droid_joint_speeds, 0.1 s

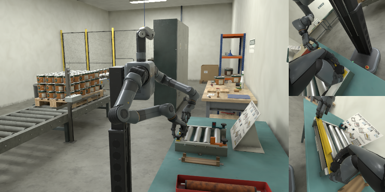R joints -18 54 -46 142 4 -54 27, 318 -114 110, -1 -1 -100, 80 60 -2, 42, tips 19 17 124, 26 76 125, 6 75 124, -13 40 61. L joints 15 72 -39 121 100 -71 -84, 367 223 112, 1 -1 -100, 49 87 0, 28, tips 18 -25 123, 26 -72 125, 6 -67 124, -14 -43 57. Torso joints 810. Base. Camera 354 -1618 666, -17 97 -19, 99 17 -1

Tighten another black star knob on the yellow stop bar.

[0.00, 0.00, 0.00, 0.00, 0.00, 0.00, 0.00, 0.55, 0.000, 0.000, 0.000, 0.000, 0.000, 0.000, 0.000, 0.000, 0.000, 0.001, 0.005, 0.014, 0.00, 0.00, 0.00, 0.00, 0.00, 0.00, 0.00, 0.87, 0.001, 0.016, 0.010, 0.000, -0.010, 0.001, 0.000, 0.000, 0.000, 0.000, 0.000, 0.000, 0.000, 0.000, 0.000, 0.00]
